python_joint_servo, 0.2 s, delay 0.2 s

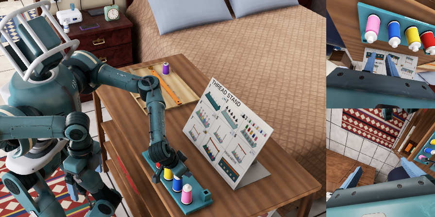R joints -21 137 34 99 -47 87 -149, 414 -291 368, 0 0 -100, 0 100 0, 110. L joints 92 0 -104 62 68 -99 117, 578 75 146, 27 53 -80, -83 55 8, 28. Torso joints 371. Base. Camera 953 -899 1220, -35 72 -60, 90 43 0
right.servo_j([-0.364, 2.393, 0.589, 1.733, -0.814, 1.516, -2.604])
right.gripper.move(0.110)
left.servo_j([1.606, 0.008, -1.824, 1.089, 1.194, -1.730, 2.039])
left.gripper.move(0.028)
torso.move(0.371)
base.move(0.000, 0.000, 0.000)

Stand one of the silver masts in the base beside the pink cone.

right.servo_j([-0.363, 2.394, 0.590, 1.730, -0.813, 1.519, -2.605])
left.servo_j([1.653, 0.320, -1.849, 1.456, 1.287, -1.759, 1.852])
torso.move(0.369)
